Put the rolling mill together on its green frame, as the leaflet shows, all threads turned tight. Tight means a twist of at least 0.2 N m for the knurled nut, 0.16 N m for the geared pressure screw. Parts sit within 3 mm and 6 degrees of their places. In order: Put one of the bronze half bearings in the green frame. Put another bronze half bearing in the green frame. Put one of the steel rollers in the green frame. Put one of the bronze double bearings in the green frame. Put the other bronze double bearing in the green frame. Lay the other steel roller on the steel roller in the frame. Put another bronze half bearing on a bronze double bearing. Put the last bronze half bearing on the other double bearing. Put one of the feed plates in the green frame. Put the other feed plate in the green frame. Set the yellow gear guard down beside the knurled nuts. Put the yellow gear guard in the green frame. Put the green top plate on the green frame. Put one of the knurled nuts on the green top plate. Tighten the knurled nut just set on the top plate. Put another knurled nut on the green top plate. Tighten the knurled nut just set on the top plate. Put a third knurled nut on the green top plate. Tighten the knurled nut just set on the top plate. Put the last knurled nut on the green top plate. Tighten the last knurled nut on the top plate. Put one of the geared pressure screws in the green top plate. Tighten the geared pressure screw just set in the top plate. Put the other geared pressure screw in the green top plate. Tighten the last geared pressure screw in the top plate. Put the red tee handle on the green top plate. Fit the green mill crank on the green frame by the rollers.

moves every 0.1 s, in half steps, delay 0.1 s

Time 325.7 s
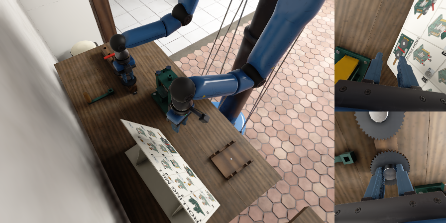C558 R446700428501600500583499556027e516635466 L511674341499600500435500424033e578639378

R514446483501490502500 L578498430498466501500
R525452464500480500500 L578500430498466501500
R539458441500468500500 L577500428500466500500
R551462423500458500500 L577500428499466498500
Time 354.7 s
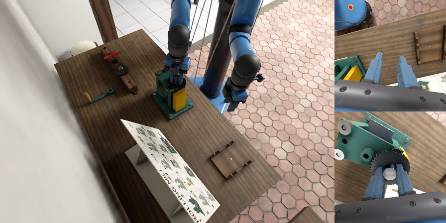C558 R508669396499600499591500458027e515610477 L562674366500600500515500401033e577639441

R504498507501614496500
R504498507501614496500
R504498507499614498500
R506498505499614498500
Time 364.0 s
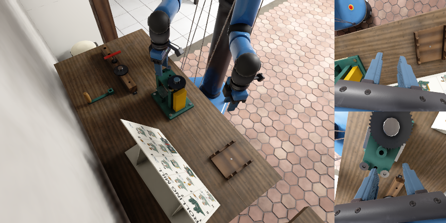C558 R489665410500600499467499406050e507619488 L562673366500600500515500401033e577639441

R415530558500436500500
R413530558501438502500
R413530558501438502500
R413530558500436500500
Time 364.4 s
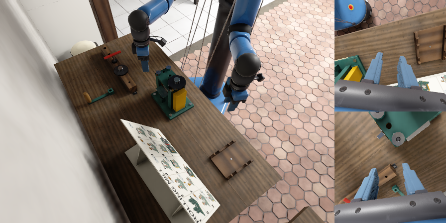C558 R470672423500600500514500401050e500624496 L562674366500600500515500401033e577639441

R413530560500436500500
R413528558500438500500
R413530558501438502500
R415530558501438502500
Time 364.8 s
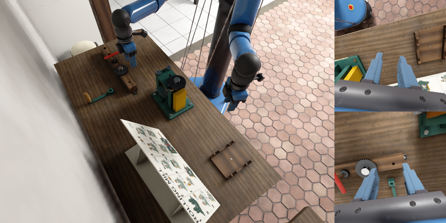C558 R450678436501600500559499419050e493626503 L562673366500600500515500401033e577639441

R419530557500440500500
R434532544498452501500
R462540526501470502500
R484534511501486502500
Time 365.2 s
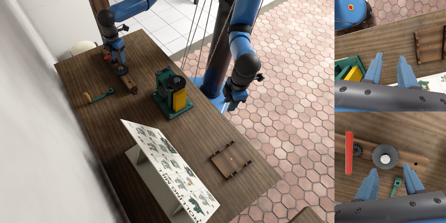C558 R433685448501600500587499451050e486625507 L562673366500600500515500401033e577639441

R497514503
hold
hold
hold
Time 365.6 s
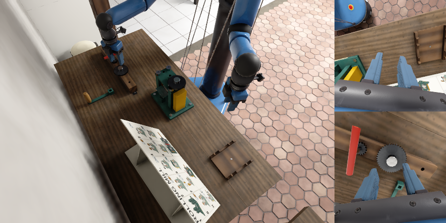C558 R431690449501600500590499456050e485625507 L562674366500600500515500401033e577639441

hold
R502530501
R506560500501502502500
R506562500
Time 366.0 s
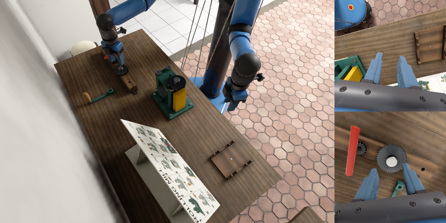C558 R431692449500600500590500456050e485624507 L562673366500600500515500401033e577639441

R504548499500500500460
R502530499500500500460
R500512500498500501460
R500502500498500501460
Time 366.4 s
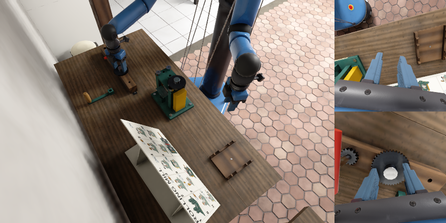C558 R432703449500600501589500455048e484623505 L562674366500600500515500401033e577639441

R501500502500500500467
hold
hold
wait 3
R501478502
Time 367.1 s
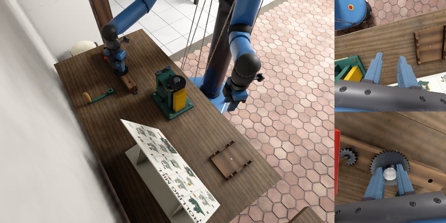C558 R432704449500600500590500455027e484623506 L562674366500600500515500401033e577639441

R501456502
R500444500
R502442499500498500500
R513444494500484500500
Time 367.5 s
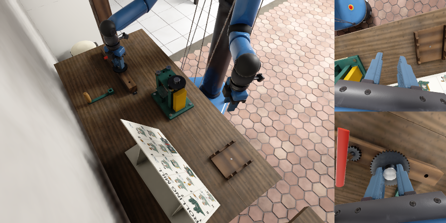C558 R432697449500600500589500455027e486625507 L562674366500600500515500401033e577639441

R525448486500464500500
R543454477500440500500
R558456471500422500500
R568458468500414500500
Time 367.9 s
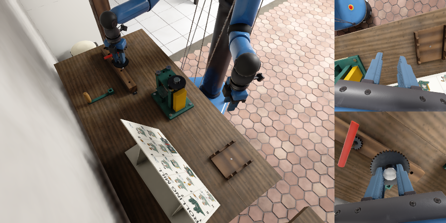C558 R437686447500600500598500481027e489626508 L562673366500600500515500401033e577639441

R568458468500412500500
R566460469500412500500
R564458469500412500500
R564458469500412500500
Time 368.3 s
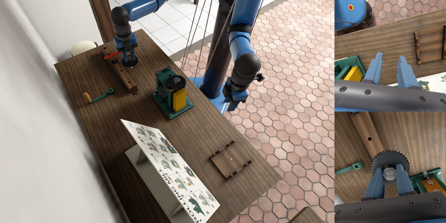C558 R452677439500600500589500546027e495628506 L562674366500600500515500401033e577639441

R566458469499410498500
R566458469499410498500
R566458469500412500500
R566458469498412501500
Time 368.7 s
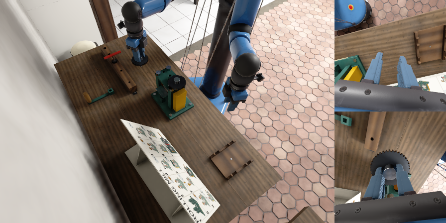C558 R467668433500600500540500592027e500628503 L562674366500600500515500401033e577639441

R566458469498412501500
R565458467493412504500
R563460467489412505500
R562476470495416504500
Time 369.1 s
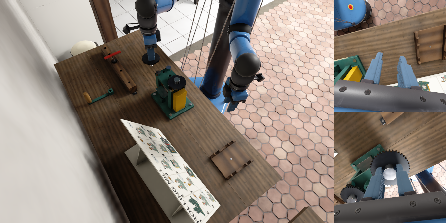C558 R481660425499600498473502596027e505626499 L562674366500600500515500401033e577639441

R557496475502424501500
R537520485508450500500
R515534496510478497500
R502524501
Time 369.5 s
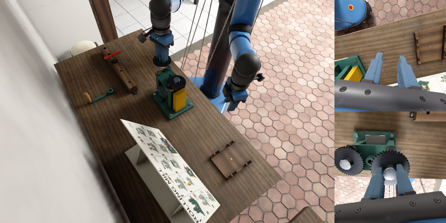C558 R493659420499600498428501569027e509625496 L562673366500600500515500401033e577639441

hold
R501496502
hold
hold
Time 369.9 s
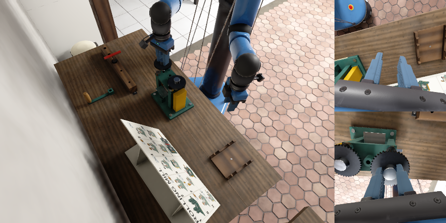C558 R493662420500600500426500567027e509625495 L562674366500600500515500401033e577639441

hold
hold
R501496498
hold
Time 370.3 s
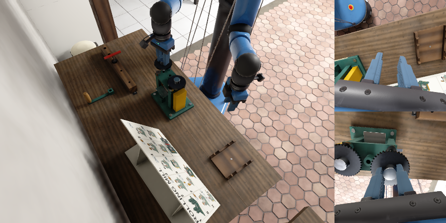C558 R493662420500600500426500567027e509625495 L562674366500600500515500401033e577639441

hold
R501498502
hold
R501500502
R501502502
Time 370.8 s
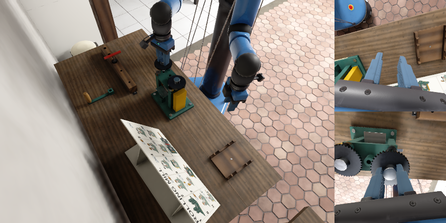C558 R493662420500600500426500567027e509625495 L562674366500600500515500401033e577639441

R501506504
R501508504
R503508503
R502508501
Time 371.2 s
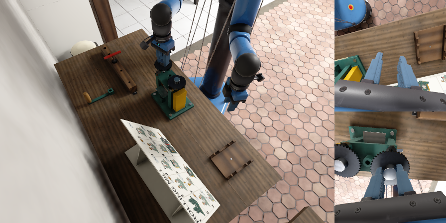C558 R493664420500600500426500567027e510625496 L562674366500600500515500401033e577639441

R501508502
R501508502
R500506500
R502506499
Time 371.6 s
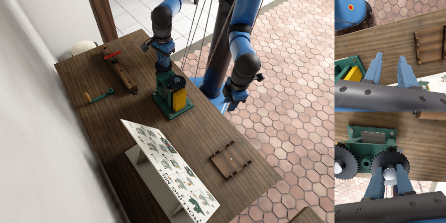C558 R493667420500600500426500567027e510626497 L562674366500600500515500401033e577639441

R501506502
R502504501
R502496501
hold
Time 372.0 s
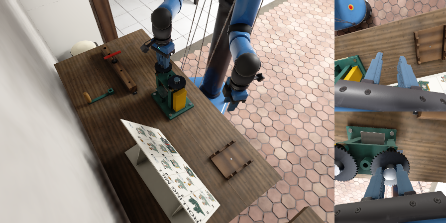C558 R493668420500600500426500567027e510626497 L562673366500600500515500401033e577639441

hold
hold
hold
hold
R502496501500548500500
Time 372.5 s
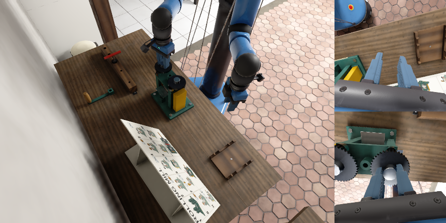C558 R493668420500600500426500567027e510626497 L562674366500600500515500401033e577639441

R502498501500596500500
R502498501500614500500
R502498501500614500500
R501498502500614500500
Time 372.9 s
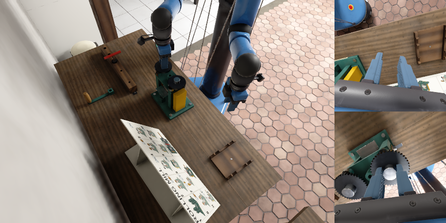C558 R493668420500600500486500599027e510626497 L562674366500600500515500401033e577639441

R501498502500614500500
R501498504500614500500
R501498504500614500500
R501498504500614500500
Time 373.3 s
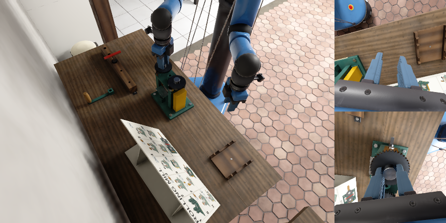C558 R493668420500600500566500575027e510626496 L562674366500600500515500401033e577639441

R502498506500614500500
R504498505500614500500
R504498505502614499500
R504498505502614499500
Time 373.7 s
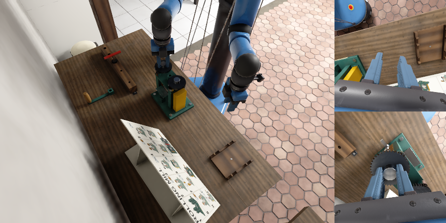C558 R493668420500600500600500497027e510626497 L562674366500600500515500401033e577639441

R504498505502614499500
R506498505502616499500
R506498505502616499500
R506498505500614500500
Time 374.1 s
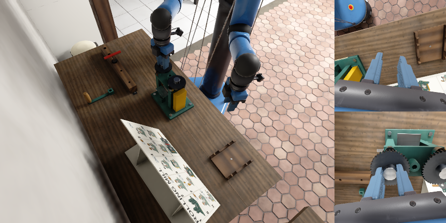C558 R493668420500600500562500421027e510626496 L562674366500600500515500401033e577639441

R506498505499612498500
R507498504499612498500
R507498504499614498500
R507498502499614498500
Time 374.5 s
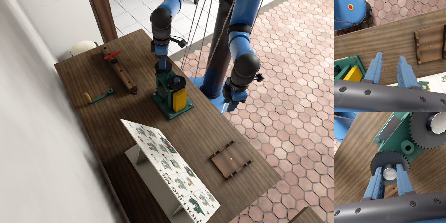C558 R493668420499600500480500402027e510626497 L562674366500600500515500401033e577639441

R507498502499614498500
R507498502499614498500
R506500500499606498511
R506500500500566500500
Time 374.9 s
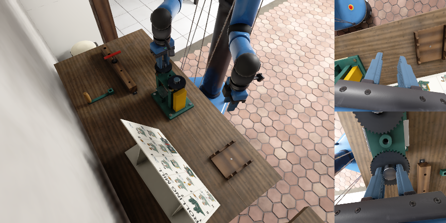C558 R493668420499600500413500451027e510626497 L562674366500600500515500401033e577639441

R504500501500522500500
hold
hold
hold
